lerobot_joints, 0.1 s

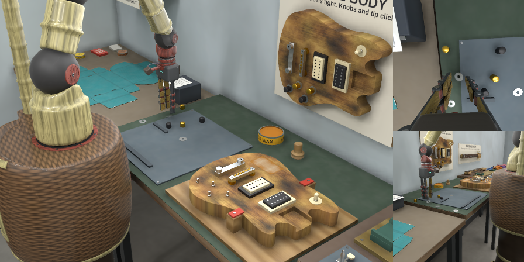R joints -36 26 38 85 2 31 25, 492 344 868, -1 2 -100, 15 -99 -2, 36. Torso joints 288. Base. Camera -165 -1270 1695, 38 79 -47, 90 -44 -2
{"j1.pos": -36.1, "j2.pos": 26.1, "j3.pos": 37.5, "j4.pos": 85.1, "j5.pos": 2.3, "j6.pos": 30.6, "j7.pos": 25.4, "grip.pos": 27, "t1.pos": 287.5, "forward.pos": 0.0, "left.pos": 0.0, "turn_left.pos": 0.0}

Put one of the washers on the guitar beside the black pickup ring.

{"j1.pos": -36.2, "j2.pos": 26.7, "j3.pos": 37.6, "j4.pos": 84.6, "j5.pos": 3.1, "j6.pos": 30.0, "j7.pos": 24.8, "grip.pos": 27, "t1.pos": 287.6, "forward.pos": 0.0, "left.pos": -0.1, "turn_left.pos": 0.0}
